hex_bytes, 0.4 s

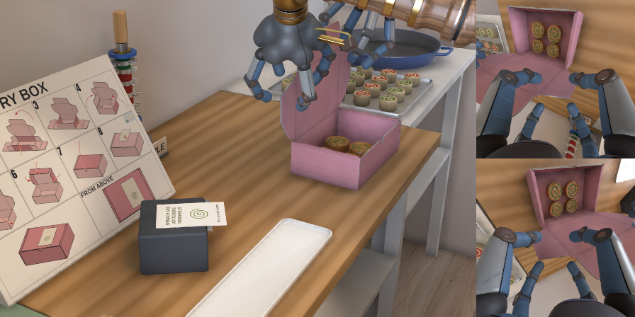R 241 449 1471, -39 89 -24, -91 -41 -2, 81, tips 0 -50 179, 50 0 179, 0 50 179, -50 0 179. L 98 444 1245, 5 89 46, 37 41 -84, 80, tips 0 50 179, 49 0 179, 0 -50 179, -50 0 179. Base. Camera 647, 0 43 90, 100 1 0

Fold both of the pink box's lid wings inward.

85E83789C8008008009698008008008008008008008008008008008008957988EE80080080096D800800800800800800800800800800800800800800800
